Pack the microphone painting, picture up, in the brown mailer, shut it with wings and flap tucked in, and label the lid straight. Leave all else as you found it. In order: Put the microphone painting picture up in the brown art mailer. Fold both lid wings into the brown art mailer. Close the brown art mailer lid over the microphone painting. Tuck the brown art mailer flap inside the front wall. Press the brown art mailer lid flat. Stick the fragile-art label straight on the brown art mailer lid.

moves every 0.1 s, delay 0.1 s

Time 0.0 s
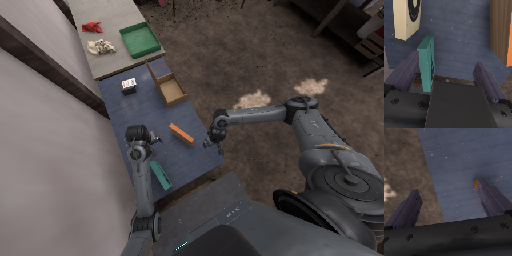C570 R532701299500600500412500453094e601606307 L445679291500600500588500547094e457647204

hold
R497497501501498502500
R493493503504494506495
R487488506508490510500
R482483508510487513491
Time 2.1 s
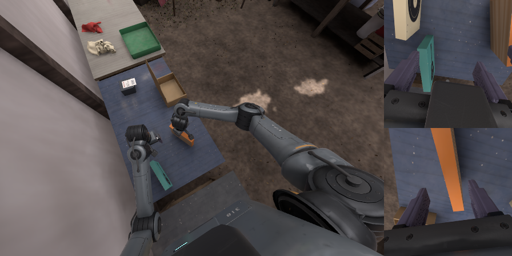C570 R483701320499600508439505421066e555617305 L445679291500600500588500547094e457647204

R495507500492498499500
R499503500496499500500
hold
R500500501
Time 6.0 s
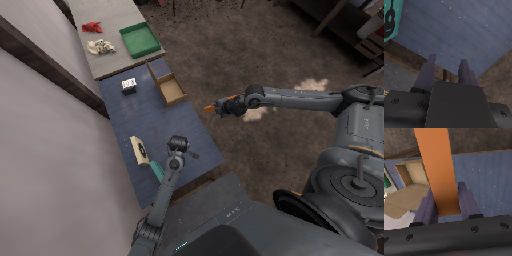C570 R537667345472587542542550424034e627581300 L487689281499600500561501579040e460649197

R527483510497491496500 L512503497500497500500
R514491505499495498500 L507501499500498500500
L502500500
L500500500
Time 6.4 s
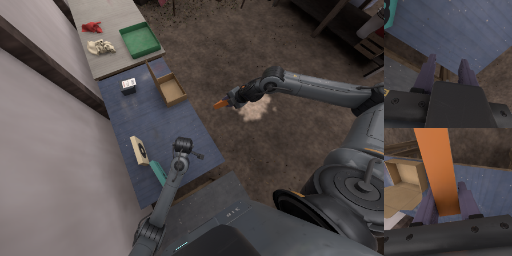C570 R550660349473591532556542429034e632575295 L491690280500600500558500581040e461649197

R500499501501500500500
hold
hold
R500499500501500499500
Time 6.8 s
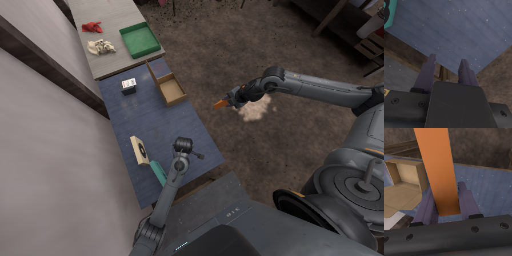C570 R550660350473591533556542429034e632575295 L492690280500600500558500581040e461649197

B501497502
B503493506
B505487511
B507481516
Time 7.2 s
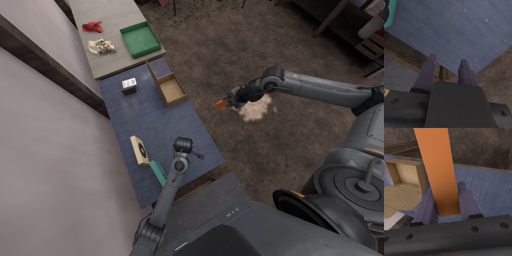C570 R550660349474591533556542429034e632575297 L492690280500600500558500581040e462649197

B510476520
B512472524
B513467528
B515462532
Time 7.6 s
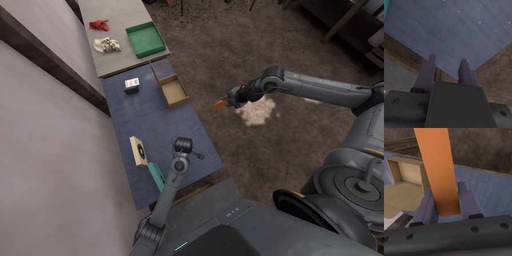C570 R550660350474591533556542429034e632575296 L492690280500600500558500581040e461649197

B518458535
B520454539
B521450542
B522447545
